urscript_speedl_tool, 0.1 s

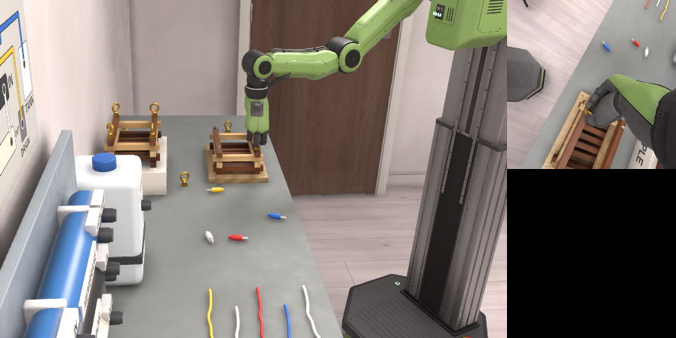R 48 656 1574, 0 81 58, 2 58 -81, 11, tips 15 36 125, 22 62 126, 4 61 126, -10 40 66. Base. Camera 784, 2 43 90, 100 -5 0

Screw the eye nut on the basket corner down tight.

speedl(in_tool([0.000, 0.000, 0.000, 0.00, 0.00, 0.00]), a=5)
rq_move(255)
set_thumb([0.000, 0.000, 0.000])
set_index([0.001, -0.028, 0.002])
set_middle([-0.001, -0.047, -0.013])
set_ring([0.000, 0.000, 0.000])
set_base([0.000, 0.000, 0.00])
